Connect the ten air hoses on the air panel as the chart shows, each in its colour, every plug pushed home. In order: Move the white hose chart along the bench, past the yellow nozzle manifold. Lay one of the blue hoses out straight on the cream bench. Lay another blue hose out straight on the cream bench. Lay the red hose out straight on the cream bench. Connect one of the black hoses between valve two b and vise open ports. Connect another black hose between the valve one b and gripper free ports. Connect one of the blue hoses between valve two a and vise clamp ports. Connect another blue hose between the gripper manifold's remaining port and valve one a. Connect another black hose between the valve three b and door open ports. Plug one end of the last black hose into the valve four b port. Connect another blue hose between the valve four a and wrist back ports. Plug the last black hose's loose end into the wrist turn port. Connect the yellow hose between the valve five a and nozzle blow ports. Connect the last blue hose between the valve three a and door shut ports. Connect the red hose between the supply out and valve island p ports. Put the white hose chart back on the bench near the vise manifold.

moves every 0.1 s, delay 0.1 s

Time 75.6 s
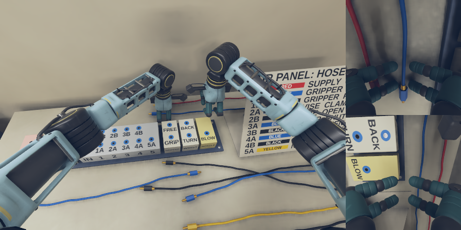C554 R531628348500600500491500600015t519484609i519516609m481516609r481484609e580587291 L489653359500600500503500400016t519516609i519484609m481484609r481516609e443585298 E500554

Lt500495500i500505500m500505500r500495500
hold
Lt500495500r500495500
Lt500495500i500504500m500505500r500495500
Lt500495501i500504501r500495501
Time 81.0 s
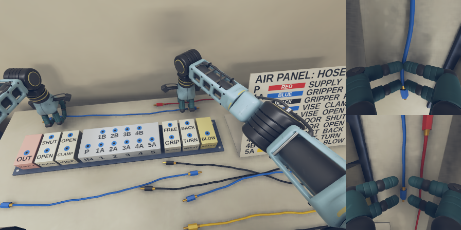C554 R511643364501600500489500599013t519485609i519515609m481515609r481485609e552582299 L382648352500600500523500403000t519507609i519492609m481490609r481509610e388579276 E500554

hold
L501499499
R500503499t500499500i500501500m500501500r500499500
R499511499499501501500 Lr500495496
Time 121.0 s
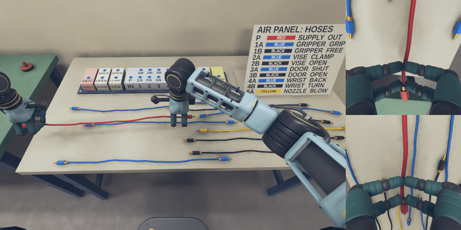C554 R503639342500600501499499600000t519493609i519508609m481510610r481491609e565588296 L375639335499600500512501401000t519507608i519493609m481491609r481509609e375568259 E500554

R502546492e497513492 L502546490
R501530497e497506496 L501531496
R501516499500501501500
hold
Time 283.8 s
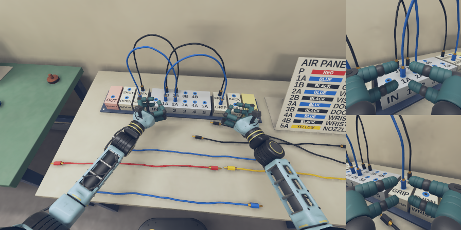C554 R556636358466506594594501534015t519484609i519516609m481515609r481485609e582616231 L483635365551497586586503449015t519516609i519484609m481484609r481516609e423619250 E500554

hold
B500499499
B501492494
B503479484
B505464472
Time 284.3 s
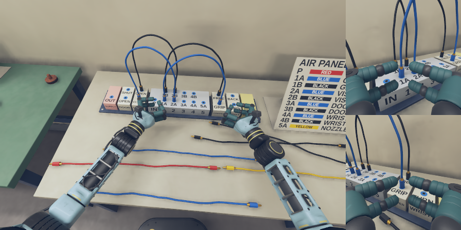C554 R557635358466506594594500534015t519484609i519516609m481515609r481485609e583616232 L484635365551497586586502449015t519516609i519484609m481484609r481516609e424619250 E500554

B507452463
B508444458
B507442457
B506446459
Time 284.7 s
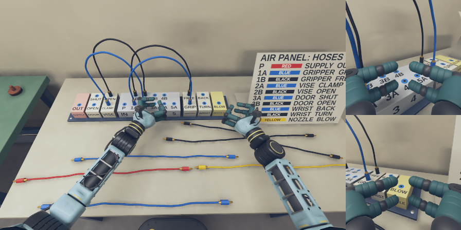C554 R557636358466506594594501534015t519484609i519516609m481515609r481485609e579616232 L483635365551497586586503449015t519516609i519484609m481484609r481516609e419619248 E500554

B506456465
B505468475
B502483487
hold
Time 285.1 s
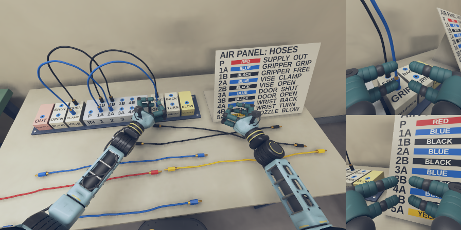C554 R555636357466506594594501534015t519484609i519516609m481515609r481485609e579616232 L482635365551497586586503449015t519516609i519484609m481484609r481516609e420619249 E500554

hold
hold
hold
hold
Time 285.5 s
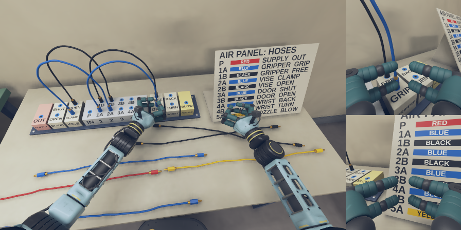C554 R557635358466506594594500534015t519484609i519516609m481515609r481485609e583616232 L483635365551497586586503449015t519516609i519484609m481484609r481516609e424619250 E500554

hold
hold
hold
R501497494501498499500t500499500m500501500r500499500 L492497486499499501500t500508500i500491500m500492500r500508500
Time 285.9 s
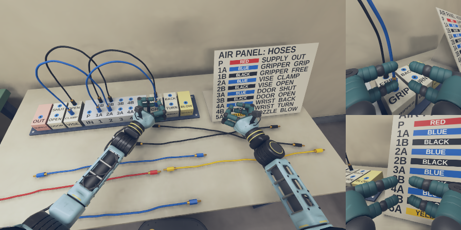C554 R556636358466506594594501534015t519484609i519516609m481515609r481485609e582616231 L483635365551497586586503449015t519516609i519484609m481484609r481516609e423619250 E500554

R505496489502495499500 L487496476498499504500t500519508i500480509m500480509r500520509
R508496488504489498500 L487495474495497508500t500525519i500469522m500469522r500531522
R509497490506483498500 L491495480493496513500t500528520i500469520m500469520r500531520
R513499494507479497500 L496496487490495517500
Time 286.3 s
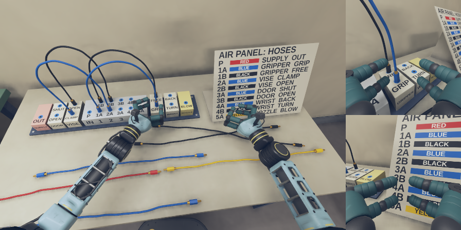C554 R558635355460504591592498540016t519484609i519516609m481516609r481484609e584615230 L480634359549503587587506451060t519538623i519461624m481461624r481539624e419619244 E500554

R518500495507478497500 L499498491489495519500t500511505
R524500493505479496500 L501499490488496520500t500504501
R529499491503480496500 L502498489488497521500t500502500
R534499489500482495500 L503498487488499522500
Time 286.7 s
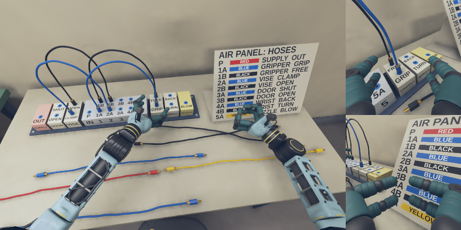C554 R563635353440500580579492560016t519483609i519516609m481516609r481484609e588613235 L479634355542523588587518454091t519553631i519446631m481446631r481554631e417618241 E500554

R538498489498484494500 L504498487488501522500e487494518
R542499488495486492500 L505499487488504521500
R545500487493487490500e532473516 L505500487488506520500
R546500486491489488500e532471514 L506501486487508519500
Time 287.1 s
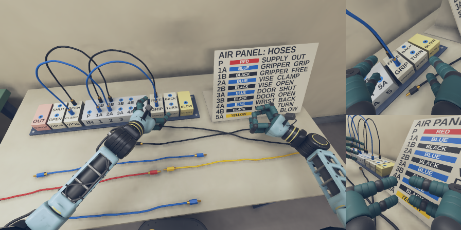C554 R575635349426506568567489574016t519483609i519516609m481516609r481484609e597607241 L480634352535543583580533449092t519554631i519446631m481446631r481554631e414617245 E500554

R545500486490490487500e529470512 L506501486487509519500
R543502485489492484500 L506502486486511518500
R539503485488493483500 L506502486486512517500
R536504485487494481500 L505503486485514515500
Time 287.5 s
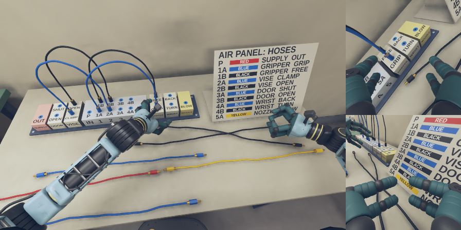C554 R590636344422524557556488582016t519483609i519516609m481516609r481484609e606598244 L482635347531562572566541437092t519554631i519446631m481446631r481554631e410614254 E500554

R532505486487494480500 L505503487485514513500
R528506486487495479500 L505503488486514511500
R524507486487496478500 L505503489486513510500
R521507486488496478500 L505504490486513509500
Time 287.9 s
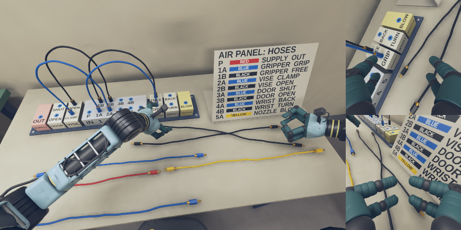C554 R600639339427549547549489587016t519483609i519516609m481516609r481484609e613589245 L484637343531576557549538422092t519554631i519446631m481446631r481554631e410611262 E500554

R519508486488496478500 L504503490486513508500
R517509487489496478500 L504504490487512507500
R515509487489496477500 L504504490487512507500
R513509488490496477500 L504505491487511507500
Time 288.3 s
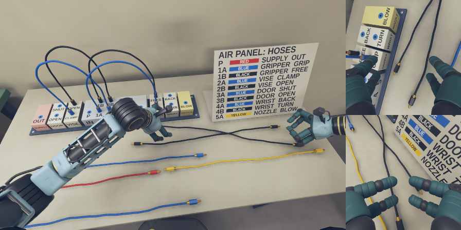C554 R607642335440571536542490590016t519483609i519516609m481516609r481484609e617581245 L486639339530586541534530411092t519554631i519446631m481446631r481554631e412609268 E500554

R512508488490496477500 L504504492486511508500
R511508490491495477500 L504504493486511508500
R510508490491495477500 L503504494486511508500
R509507491491494477500 L503504495486510509500
